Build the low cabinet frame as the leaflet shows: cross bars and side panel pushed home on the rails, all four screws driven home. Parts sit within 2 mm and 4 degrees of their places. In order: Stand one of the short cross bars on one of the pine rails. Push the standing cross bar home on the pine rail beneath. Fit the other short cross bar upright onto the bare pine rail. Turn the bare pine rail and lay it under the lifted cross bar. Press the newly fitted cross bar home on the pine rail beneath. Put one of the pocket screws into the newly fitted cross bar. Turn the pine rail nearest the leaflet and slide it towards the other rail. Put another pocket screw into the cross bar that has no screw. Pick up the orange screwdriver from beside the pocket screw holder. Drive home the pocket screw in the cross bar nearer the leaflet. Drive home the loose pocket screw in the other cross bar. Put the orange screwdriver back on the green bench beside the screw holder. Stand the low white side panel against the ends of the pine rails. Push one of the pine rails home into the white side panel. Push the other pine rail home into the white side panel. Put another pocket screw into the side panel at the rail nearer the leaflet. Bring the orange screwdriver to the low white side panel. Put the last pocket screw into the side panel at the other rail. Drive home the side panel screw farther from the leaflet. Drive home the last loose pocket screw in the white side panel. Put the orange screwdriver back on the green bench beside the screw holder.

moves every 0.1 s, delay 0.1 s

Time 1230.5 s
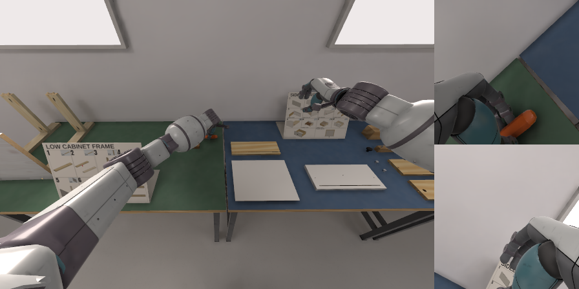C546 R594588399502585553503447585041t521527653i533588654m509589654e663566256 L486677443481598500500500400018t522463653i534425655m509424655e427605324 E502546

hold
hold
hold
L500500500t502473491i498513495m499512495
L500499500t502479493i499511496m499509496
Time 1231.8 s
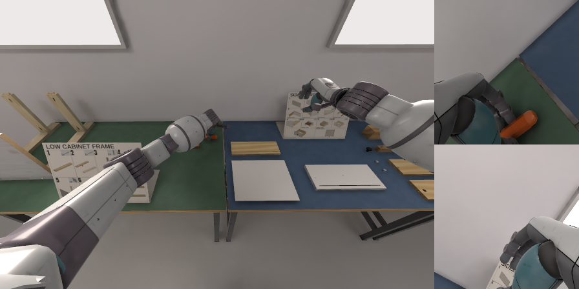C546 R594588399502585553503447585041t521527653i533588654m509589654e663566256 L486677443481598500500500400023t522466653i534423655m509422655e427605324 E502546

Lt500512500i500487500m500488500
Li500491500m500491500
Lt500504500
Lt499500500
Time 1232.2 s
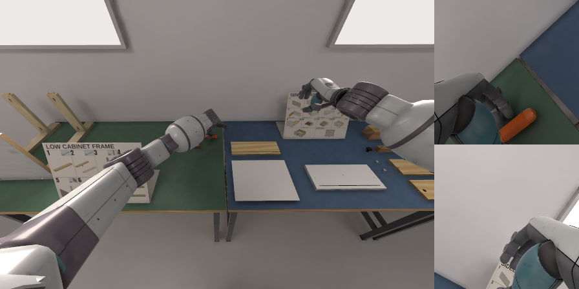C546 R594588399502585553503447585041t521527653i533588654m509589654e663566256 L486677443481598500500500400048t522477653i534408655m509409655e427605324 E502546

hold
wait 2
L500490500t500503501i500497500m500497500
L500480500t500505500i500495500m500495500
L500472500
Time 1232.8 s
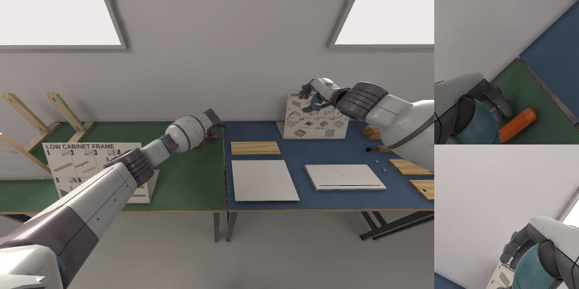C546 R594588399502585552503448585041t521527653i533588654m509589654e663566256 L486677443481598500500500400051t521478653i534406655m509406655e427605324 E502546

L501472498501499500500e488492503
L501466490506497500500e479496498
L502459480511494499500e471503491
L502457470515493498500e464509483
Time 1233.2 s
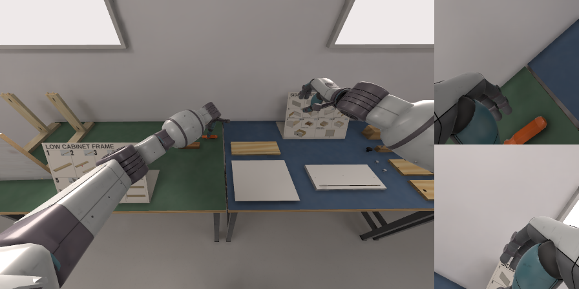C546 R594588399501585552503448585041t521527653i533588654m509589654e663566256 L486664441481598503502504400060t521482653i534402655m509402655e421603325 E502546

L500460464517495497500e462513479
L498464461517499496500e458513476
L496463462516502495500e457508475
L494464462514505495500e457504475
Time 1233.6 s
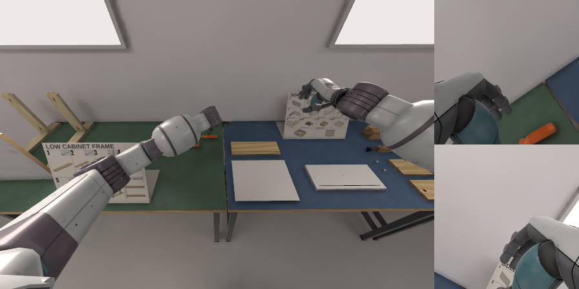C546 R594588399501585553503447585041t521527653i533588654m509589654e663566256 L486648429485596525508526404060t521482653i534402655m509402655e406607317 E502546

L493464462512507496500e458500476
L492464463510508497500e459496478
L492464463509508498500e462493479
L492463463508508498500e465492480
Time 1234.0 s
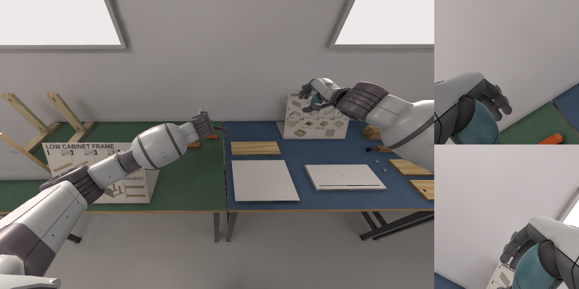C546 R594588399501585553503447585041t521527653i533588654m509589654e663566256 L484633415494590543502543410060t521482653i534402655m509402655e389607307 E502546

L493464464507506498500e469492481
L494471470506504497500e476494485
L496477477505502497500
L498488488
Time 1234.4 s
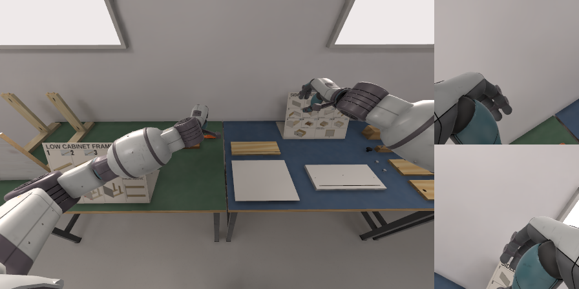C546 R594588399501585553503447585041t521527653i533588654m509589654e663566256 L482618401501585553497553415060t521482653i534402655m509402655e376604300 E502546

hold
hold
L500501500
hold
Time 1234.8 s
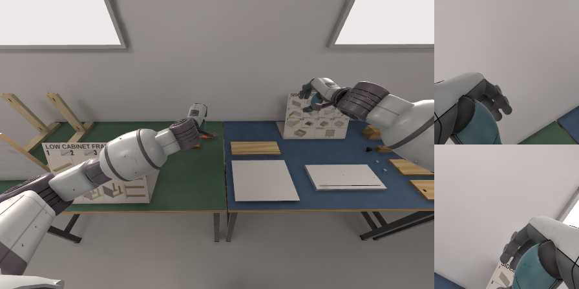C546 R594588399502585553503447585041t521527653i533588654m509589654e663566256 L481615398502584554497554416060t521482653i534402655m509402655e374604298 E502546

hold
hold
hold
hold
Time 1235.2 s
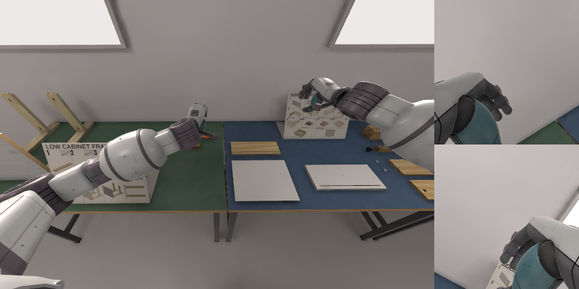C546 R594587399502585553503447585041t521527653i533588654m509589654e663566256 L481615398502584554497554416060t521482653i534402655m509402655e374604298 E502546

hold
hold
hold
hold
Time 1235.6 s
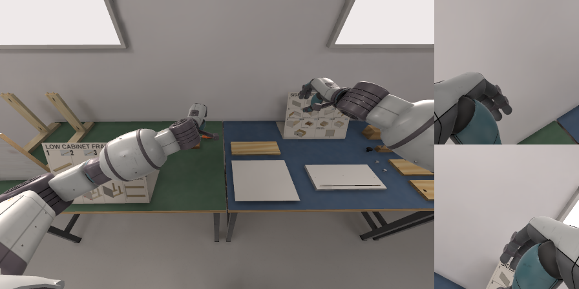C546 R594588399502585553503447585041t521527653i533588654m509589654e663566256 L481615398502584554497554416060t521482653i534402655m509402655e374604298 E502546

hold
hold
hold
hold
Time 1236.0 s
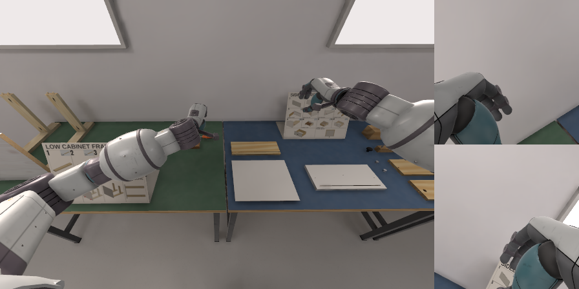C546 R594588399502585553503447585041t521527653i533588654m509589654e663566256 L481615398502584554497554416060t521482653i534402655m509402655e374604298 E502546

done
